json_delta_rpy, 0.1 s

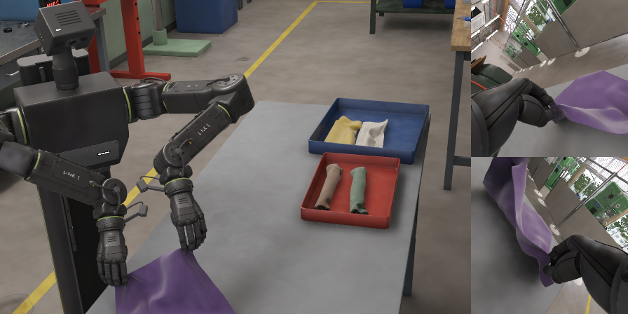R 538 -38 873, 11 -3 -99, 95 -31 11, 0, tips 13 39 102, 19 47 105, 3 44 104, -11 42 103, -23 43 92. L 618 94 966, 17 -2 -99, -97 14 -17, 0, tips 14 -37 103, 18 -49 105, 3 -47 105, -11 -43 102, -24 -45 92. Base. Camera 1785 -311 1757, -82 38 -43, 44 90 -5

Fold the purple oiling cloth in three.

{"right": {"position": {"x": 2.6, "y": -3.5, "z": 7.6}, "rotation": {"roll": -0.3, "pitch": -0.3, "yaw": 0.7}}, "left": {"position": {"x": 0.2, "y": 0.6, "z": 0.7}}}
